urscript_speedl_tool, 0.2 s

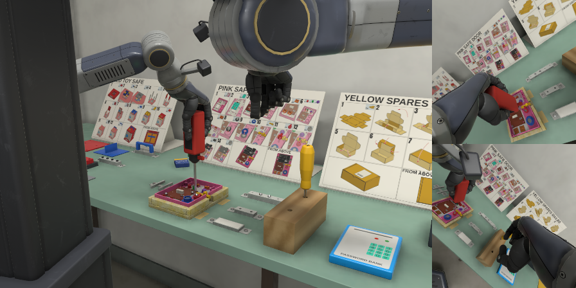R 87 157 746, 0 100 0, 39 0 92, 5, tips 17 33 106, 18 61 108, 6 43 74, -10 40 66, -22 39 59. L -48 228 930, 2 100 0, -53 1 -85, 35, tips 6 -20 123, 22 -69 125, 5 -72 125, -12 -75 121, -27 -87 110. Base. Camera 428, 0 27 96, 100 1 0

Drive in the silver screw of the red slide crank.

speedl(in_tool([-0.002, 0.000, 0.000, 0.00, 0.00, 0.00]), a=5) # right
rq_move(243) # right
set_thumb([0.000, 0.000, 0.000]) # right
set_index([0.000, 0.000, 0.000]) # right
set_middle([0.000, 0.000, 0.000]) # right
set_ring([0.000, 0.000, 0.000]) # right
set_little([0.000, 0.000, 0.000]) # right
speedl(in_tool([0.001, 0.001, -0.002, 0.01, 0.02, -0.47]), a=5) # left
rq_move(202) # left
set_thumb([0.010, -0.005, 0.001]) # left
set_index([0.000, 0.000, 0.000]) # left
set_middle([0.000, 0.000, 0.000]) # left
set_ring([0.000, 0.000, 0.000]) # left
set_little([0.000, 0.000, 0.000]) # left
set_base([0.000, 0.000, 0.00])
